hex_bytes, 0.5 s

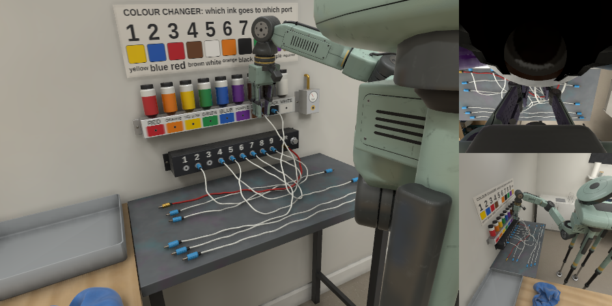R 94 172 893, -7 98 17, 92 0 40, 25. Base. Camera 416, -3 33 94, 100 8 0

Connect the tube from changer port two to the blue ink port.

65C91E5E37947EBA7FC06800800800
